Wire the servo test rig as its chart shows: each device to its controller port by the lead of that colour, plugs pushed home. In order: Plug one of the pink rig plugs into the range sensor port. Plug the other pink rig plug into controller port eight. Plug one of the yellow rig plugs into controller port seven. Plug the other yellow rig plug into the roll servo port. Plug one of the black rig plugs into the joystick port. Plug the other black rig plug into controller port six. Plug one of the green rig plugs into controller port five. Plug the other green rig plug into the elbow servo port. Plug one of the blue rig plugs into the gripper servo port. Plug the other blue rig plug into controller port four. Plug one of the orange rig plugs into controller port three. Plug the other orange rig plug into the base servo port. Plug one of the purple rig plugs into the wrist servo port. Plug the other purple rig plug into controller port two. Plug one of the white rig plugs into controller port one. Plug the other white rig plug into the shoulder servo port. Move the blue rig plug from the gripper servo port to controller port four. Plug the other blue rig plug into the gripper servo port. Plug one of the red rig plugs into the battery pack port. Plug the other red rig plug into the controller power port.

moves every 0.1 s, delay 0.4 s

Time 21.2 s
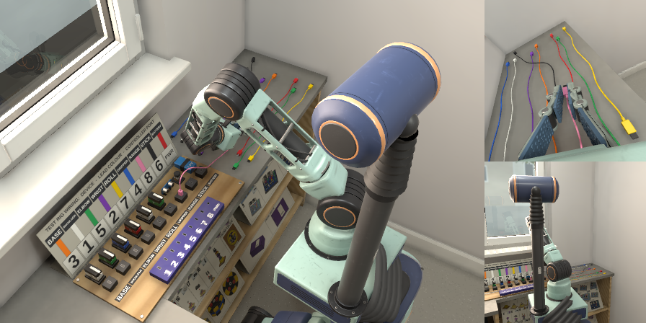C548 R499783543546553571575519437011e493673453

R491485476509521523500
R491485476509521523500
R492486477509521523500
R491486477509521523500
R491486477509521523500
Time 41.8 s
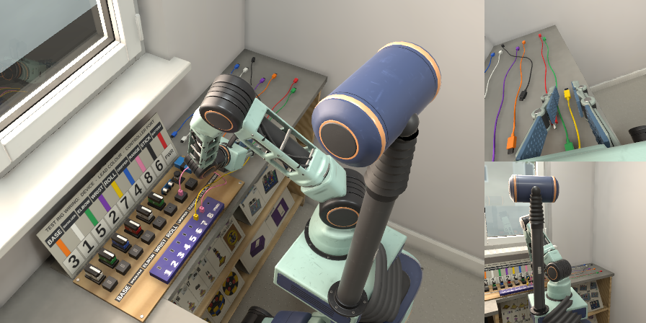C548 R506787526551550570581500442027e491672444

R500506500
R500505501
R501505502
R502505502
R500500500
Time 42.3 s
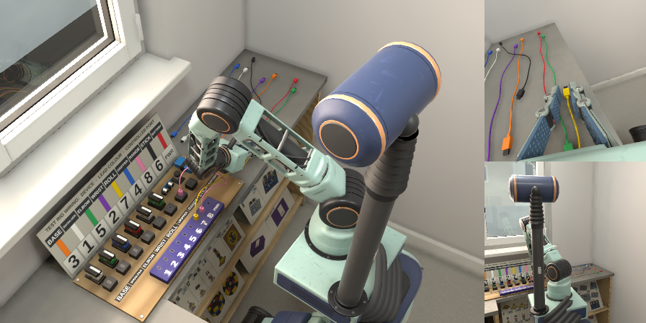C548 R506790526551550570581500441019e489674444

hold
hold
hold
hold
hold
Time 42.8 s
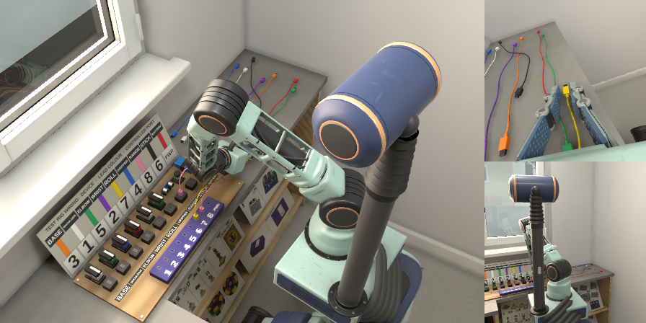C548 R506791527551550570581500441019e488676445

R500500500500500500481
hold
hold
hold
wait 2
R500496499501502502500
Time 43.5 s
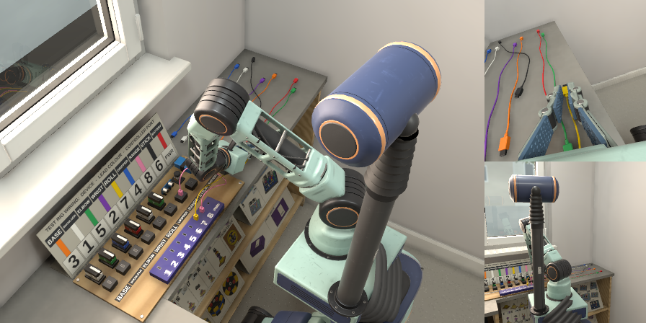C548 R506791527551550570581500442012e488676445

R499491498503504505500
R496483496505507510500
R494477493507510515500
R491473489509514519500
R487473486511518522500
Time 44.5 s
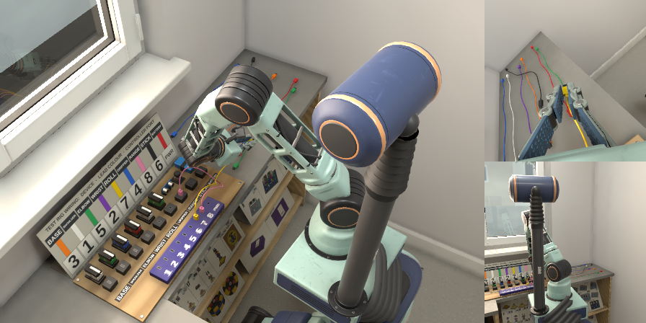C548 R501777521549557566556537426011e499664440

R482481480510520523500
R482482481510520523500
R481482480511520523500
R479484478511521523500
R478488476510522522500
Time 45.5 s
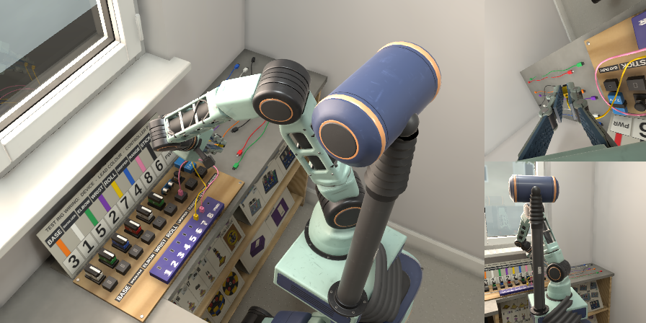C548 R479758497539572557447568450011e516653430

R469500467507525520500
R470500467506525520500
R470500467506525520500
R470501468507525519500e491509481
R470503468507524519500
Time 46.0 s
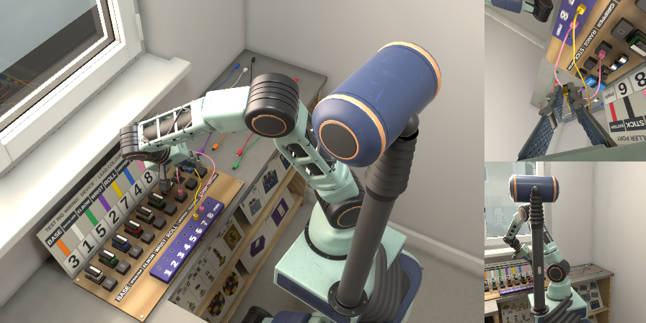C548 R463757479535579550411545493011e512656424

R474509472505520516500
R479516478504515512500
R484525484502509508500
R489532488501504504500
R493533492
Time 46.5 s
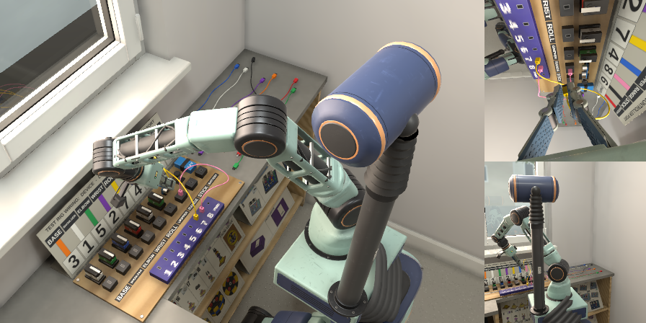C548 R447758461527585546408509539011e506660415

R494529493
R496520496
R498512498
R499506499
hold
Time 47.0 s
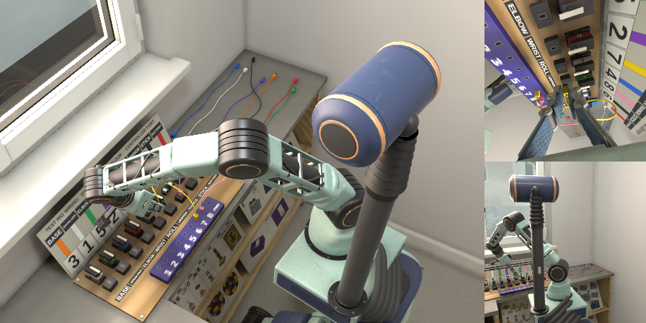C548 R440773454525586545413499550011e499668409

hold
hold
hold
hold
R500503498
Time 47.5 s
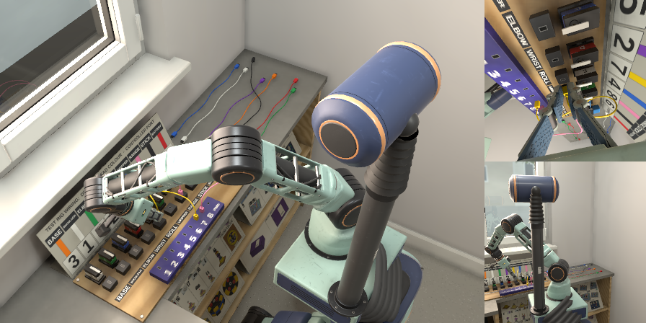C548 R439778453525586545413499549011e496671407

R500506496501499500500
R499507497
R499506499
R500507501
R500508500
R501506500
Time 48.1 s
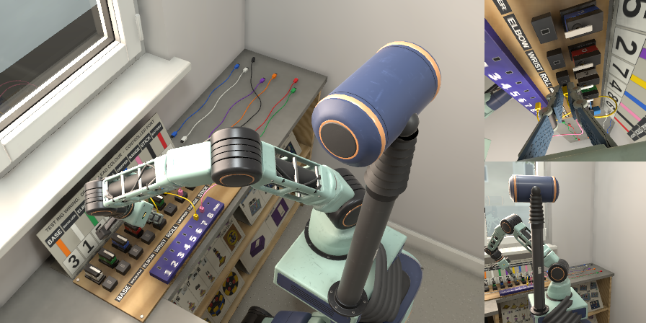C548 R439779452524585546413499549011e495672407

hold
hold
hold
hold
R500506501
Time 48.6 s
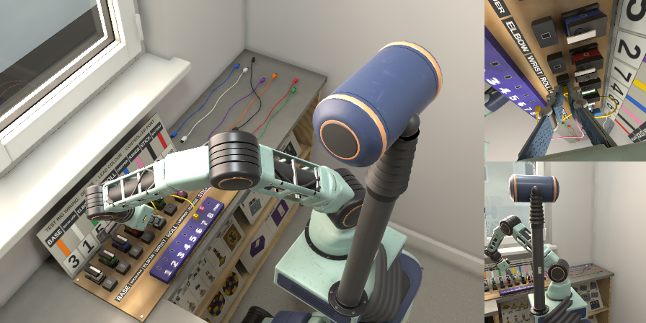C548 R439782452524585547413498549011e494673406

R500508501
R500508501
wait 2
R500503501
R500501500500500500510
R500501500500500500509
hold
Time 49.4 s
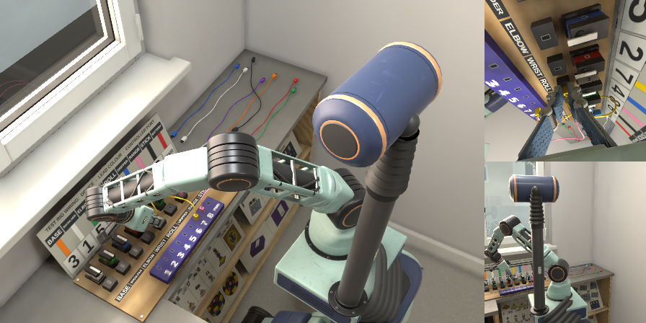C548 R439783452524585546413498549011e494674406

hold
R500499500
R500494500
R500488500
R501477501499500501500
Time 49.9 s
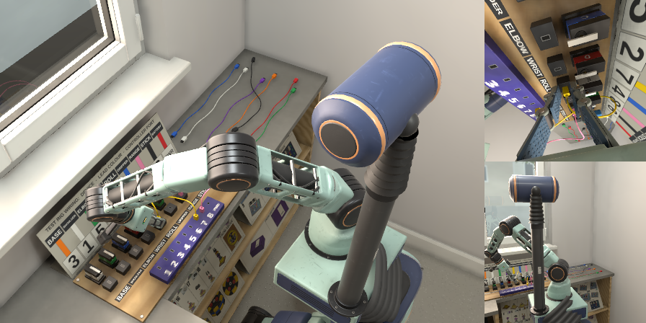C548 R439783452525585546413499549020e494674406

R503468503498500502509
R506459510497501504500
R510456517495502507500
R516460528491502510500
R522467537487502513500
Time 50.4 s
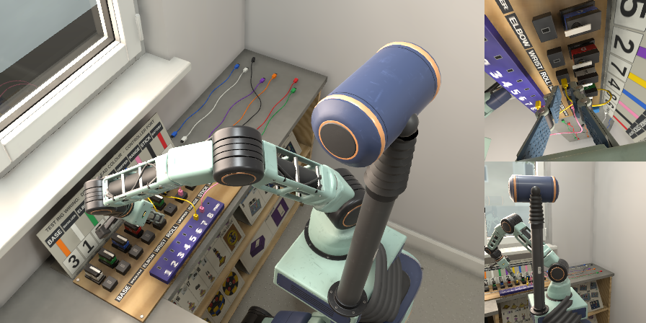C548 R439776452523586546413498549020e496671407

R526479544484503515500
R528489549483504516500
R529496552482504517500
R530499554482504517500
R530499556482504517500
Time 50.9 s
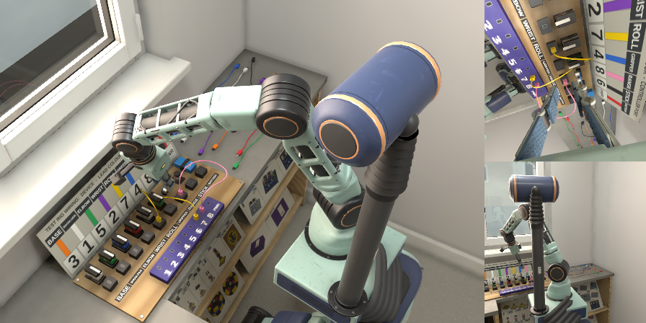C548 R447755467507595530415490552029e516653420

R529500555482504517500
R529503554482503516500
R528506554482503516500
R527512554482503515500
R528518553482503514500
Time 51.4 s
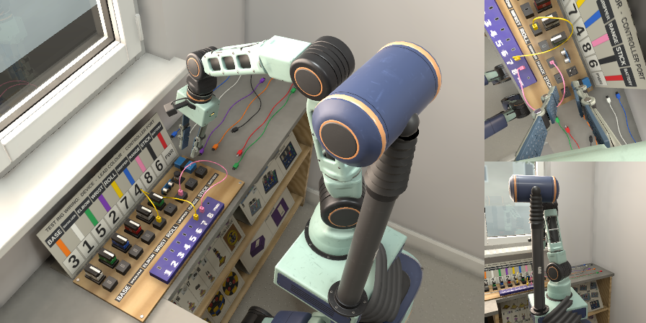C548 R464753496477597497424484563029e534646439

R528524552481503513500
R527527551481502513500
R527530550482502512500
R526531547483502511500
R522533539486501510500
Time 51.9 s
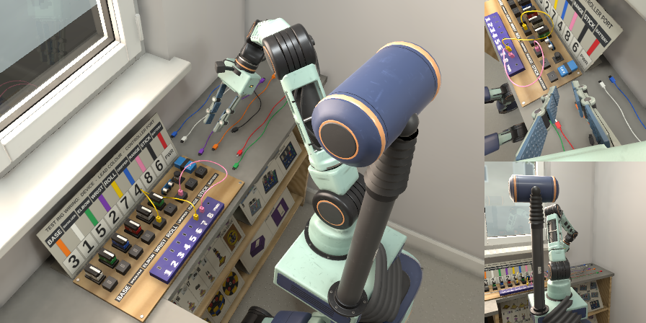C548 R480759525451581468432488572029e522657466

R517534531489501507500
R512533522493501504500e525548531
R507529514496501502500
R503520508498501501500
R501514505
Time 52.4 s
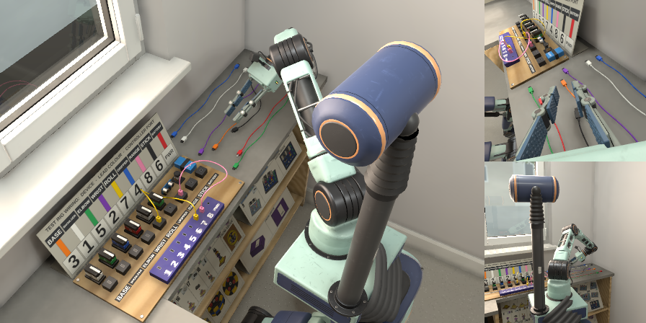C548 R494776549436556447435497576029e528691507

R500506502
hold
R500501500500500500500
hold
hold
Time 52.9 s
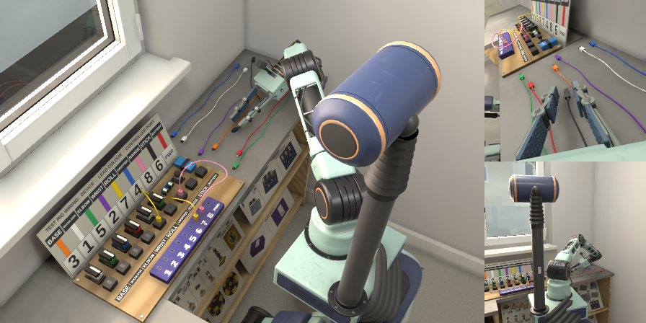C548 R497788555434550444435500576029e536710517

R500500500500500500490
R499501499
R498503497
R497504496
R498504498
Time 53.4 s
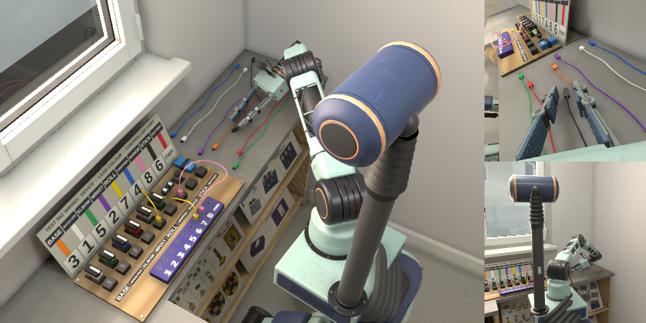C548 R497788555434550444436500576029e536710517

R499505500
R500506500
R500506500
R500505500
R499505499
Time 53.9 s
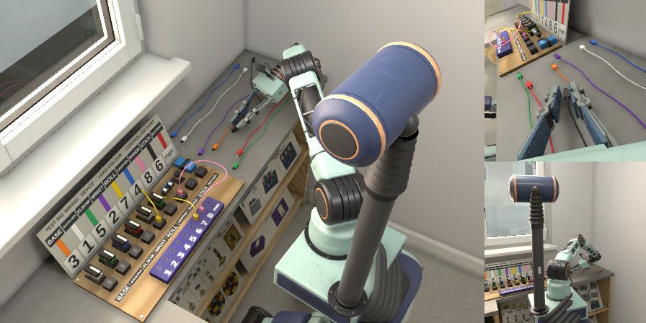C548 R496790554434550444436500576019e536710517

R500500500
hold
hold
hold
hold
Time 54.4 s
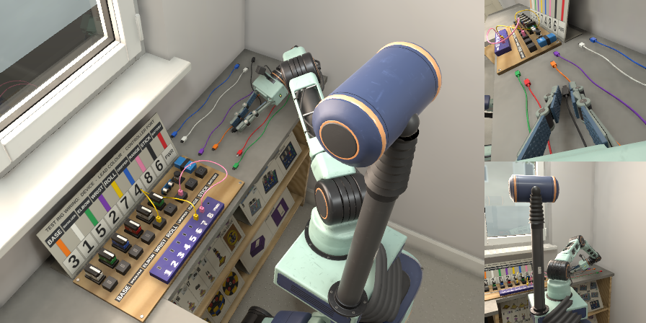C548 R496792554434550444436500576019e536712518

hold
R500501500500499500481
hold
hold
R501500500
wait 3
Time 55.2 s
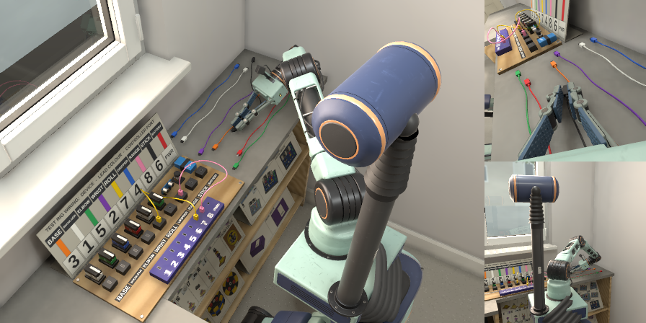C548 R496792554434550444435500576012e536712518

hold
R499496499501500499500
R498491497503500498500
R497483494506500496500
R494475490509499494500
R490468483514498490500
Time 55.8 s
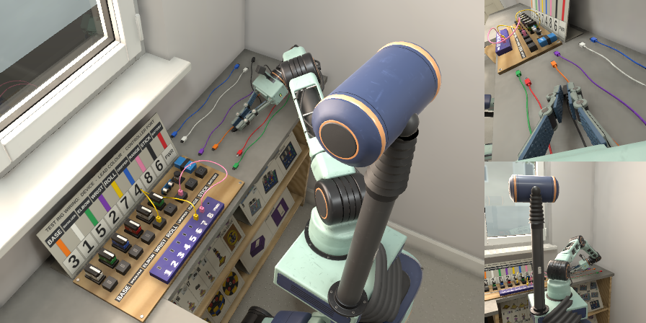C548 R496791554434550444435500576011e536712518

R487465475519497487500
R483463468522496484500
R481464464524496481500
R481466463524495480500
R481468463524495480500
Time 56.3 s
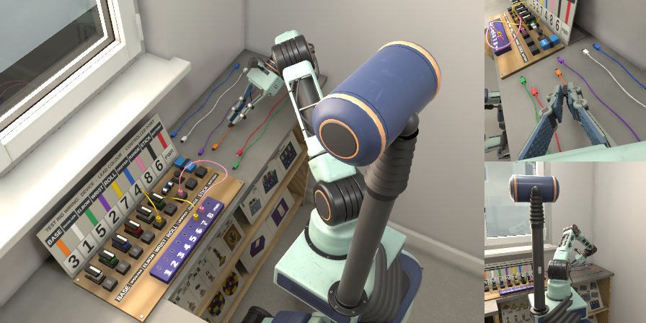C548 R493779549441566454434494575011e529692508

R480474461523495480500
R477480458522495479500e521473439
R474489455522495478500e520482455
R472495454522495478500e504492463
R470501452521495478500
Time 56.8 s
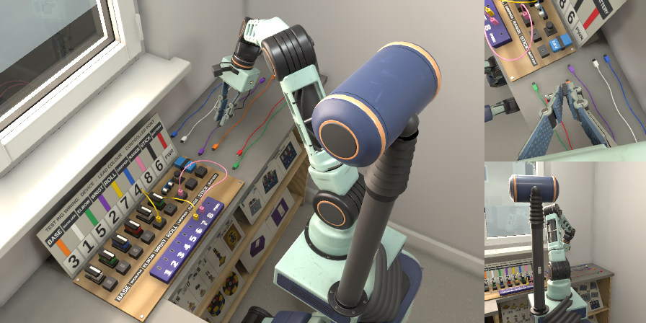C548 R482760529472595488425486565011e521657465

R471505453520495478500
R475512459517496482500
R481518467512498487500
R488526477507499492500
R491533484
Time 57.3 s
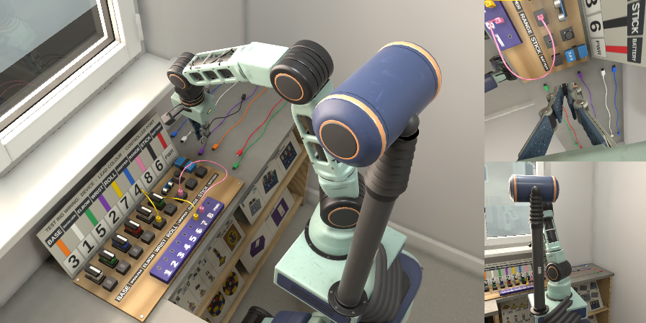C548 R468757504510596527415494553011e525649439

R495533489
R497529492
R497520495500499500500
R498512497
R499506499
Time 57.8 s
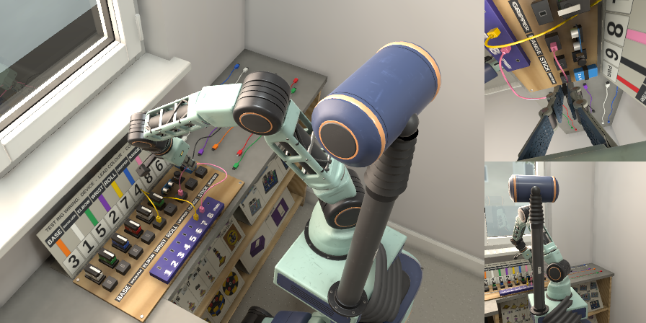C548 R459770490526587543413501550011e507658427

hold
hold
hold
hold
R500496500
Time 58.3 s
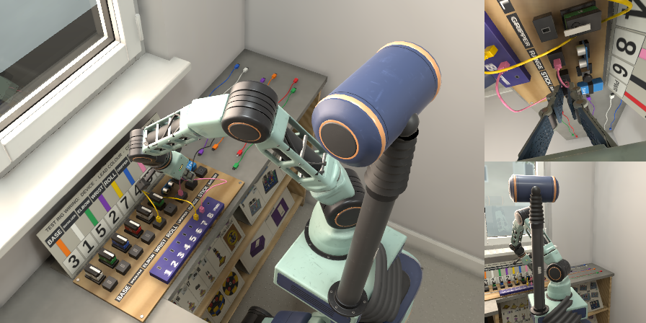C548 R458778488526587543413502549011e502662426

R500490500
R501482501
R501476502
R501472501
R501473501
R501480501
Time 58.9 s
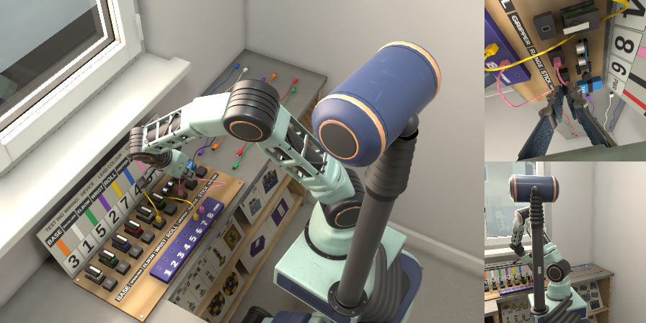C548 R458776488526587543413501549011e503661426

R500488501
R500495501
hold
R500500500
hold
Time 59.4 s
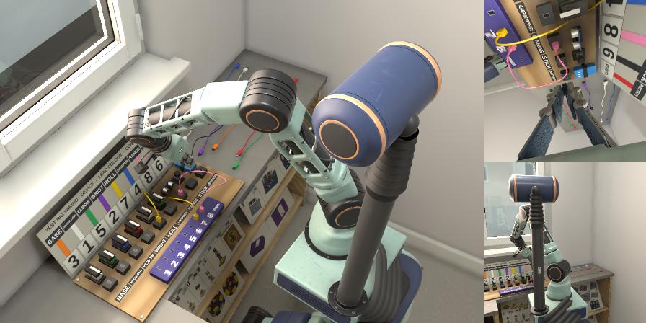C548 R459762488525587543413501549011e510656427

hold
R503502500
R506505500
R512509500
R516514501
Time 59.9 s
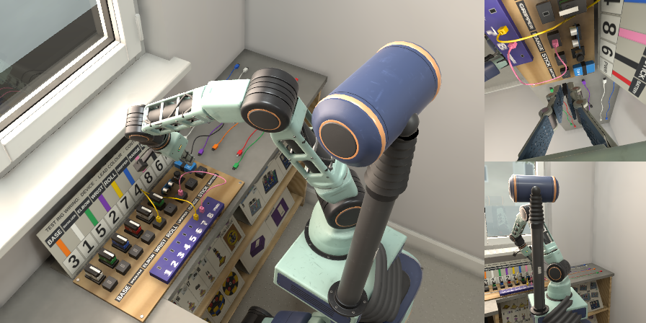C548 R459761488526587543413502549011e511656427

R517520502
R515525502
R508527504
R500525506
R494519506
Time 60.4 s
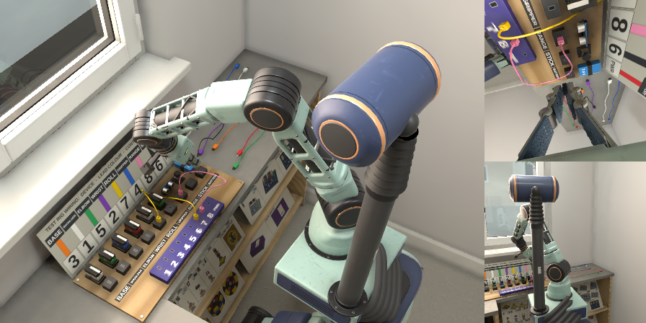C548 R464765489526587543413501549011e512655427

R492513506
R493507505
R495503504500500501500
R497501502
hold
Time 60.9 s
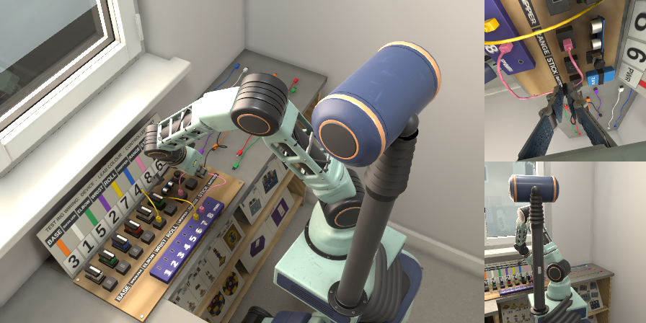C548 R466778491526587543413502549011e506659427

hold
hold
hold
R500501499
R500503499
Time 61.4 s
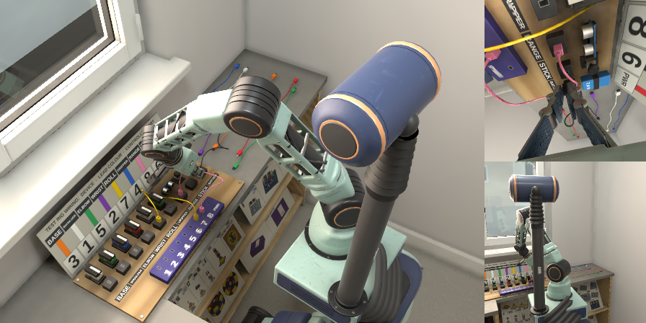C548 R464780493525587543413501549011e503661428

R500505499
R500506499
R499504498
R498501496
R497499495
R497498495
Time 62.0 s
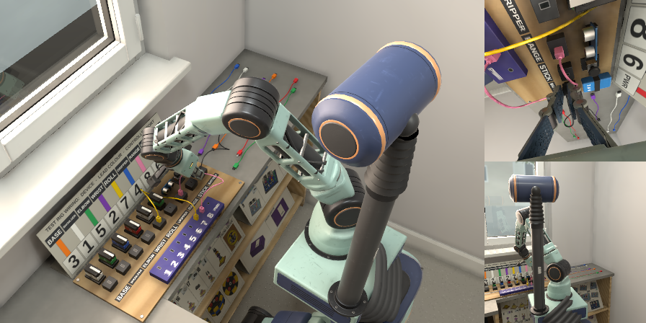C548 R464782493525587543413501549011e502661428

R497498495
R497499496
hold
R498500498
hold
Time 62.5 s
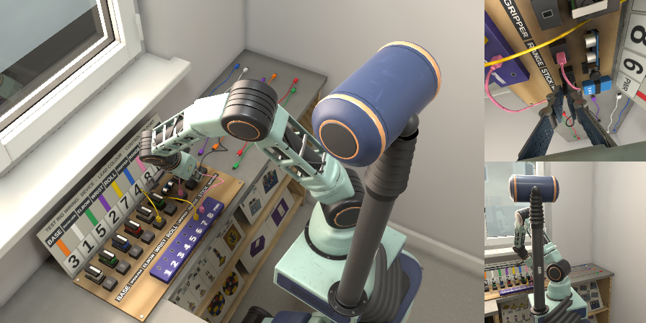C548 R463782491526587543413501549011e502662427

hold
hold
hold
R498500498
R498500497
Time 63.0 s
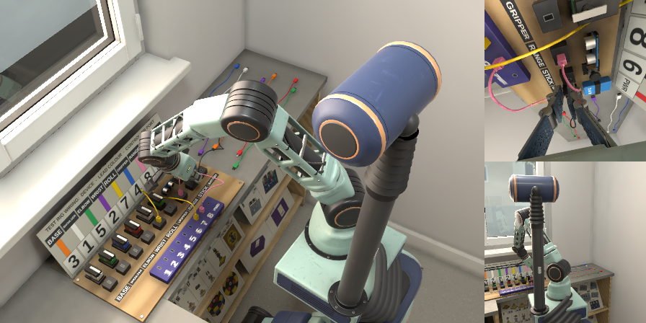C548 R463782490526586543413501550011e501662427

R497500496
hold
hold
hold
R499499500
